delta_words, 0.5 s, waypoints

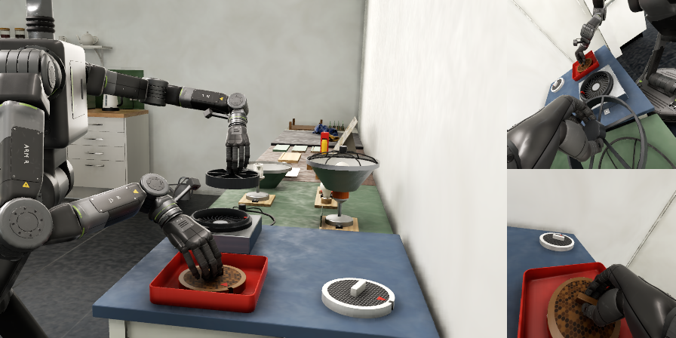R -82 418 1007, 40 92 6, 58 -20 -79, 13, tips 15 31 124, 21 59 126, 3 58 125, -12 57 122, -27 53 109. L -64 292 1554, 0 100 0, -1 0 100, 34, tips 17 -22 124, 22 -71 125, 4 -72 125, -13 -65 121, -28 -67 109. Base. Camera 461, 0 19 98, 100 -2 0

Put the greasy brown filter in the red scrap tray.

R down 1 tipaway 0 open 17t500493500i500510500m500510500r500515499l500513500 L right 0 close 15t500481495i499511497m500509497r500499500l500500500 B500500500
